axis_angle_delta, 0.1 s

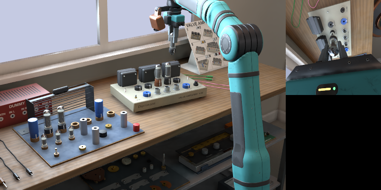R 686 -356 278, 0 0 -100, -94 35 0, 28. Camera -352 1100 762, 59 -70 -40, -76 -64 1

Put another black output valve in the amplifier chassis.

position: -0.5 -3.8 -2.6; rotation: -0.70 0.30 -0.65 0.5; gripper: 0.0
